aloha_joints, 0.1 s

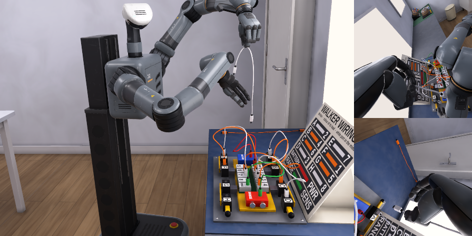R joints 58 52 -38 117 -115 72 143, 509 -8 256, 65 -14 -75, 2 98 -17, 30, tips 17 23 123, 26 70 124, 6 70 124, -15 70 121. L joints 144 56 -123 82 -22 57 153, 528 -16 484, 0 1 -100, -52 85 1, 0, tips 17 -39 108, 24 -50 109, 6 -45 63, -14 -43 56. Torso joints 556. Base. Camera 609 -1358 623, -26 92 -30, 97 26 -5
[2.510, 0.984, -2.147, 1.435, -0.389, 1.001, 2.675, 0.00, 0.017, -0.039, 0.108, 0.024, -0.050, 0.109, 0.006, -0.045, 0.063, -0.014, -0.043, 0.056, 1.012, 0.903, -0.666, 2.046, -2.014, 1.258, 2.494, 0.32, 0.017, 0.023, 0.123, 0.026, 0.070, 0.124, 0.006, 0.070, 0.124, -0.015, 0.070, 0.121, 0.556, 0.000, 0.000, 0.000]

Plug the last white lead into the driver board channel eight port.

[2.510, 0.985, -2.147, 1.436, -0.389, 1.001, 2.675, 0.00, 0.019, -0.049, 0.101, 0.023, -0.040, 0.102, 0.006, -0.045, 0.064, -0.013, -0.043, 0.056, 1.012, 0.903, -0.666, 2.047, -2.014, 1.259, 2.495, 0.31, 0.017, 0.023, 0.123, 0.026, 0.071, 0.124, 0.006, 0.071, 0.124, -0.014, 0.070, 0.121, 0.556, 0.000, 0.000, 0.000]
